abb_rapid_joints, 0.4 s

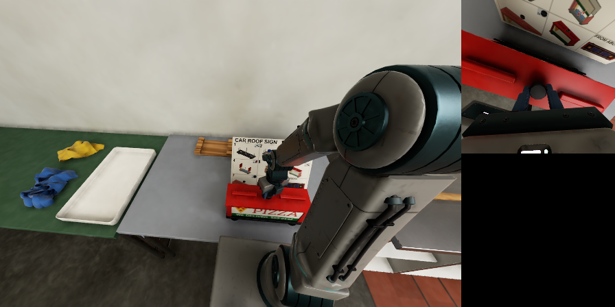R joints 2 8 10 144 -2 29 -18, 344 34 181, 0 0 -100, 46 -89 0, 33. Torso joints 591. Base. Camera 2 159 783, 68 8 -73, 11 -99 0
MoveAbsJ [2.4,7.5,9.5,144.0,-2.4,28.8,-18.1], vmax, fine, tool0;
g_MoveTo 33.5;
Set_torso [591.0];
Set_base [0.0,0.0,0.0];

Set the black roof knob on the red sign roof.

MoveAbsJ [-3.5,7.5,3.2,143.9,-0.5,28.7,24.5], vmax, fine, tool0;
g_MoveTo 0.3;
Set_base [0.1,0.0,0.0];
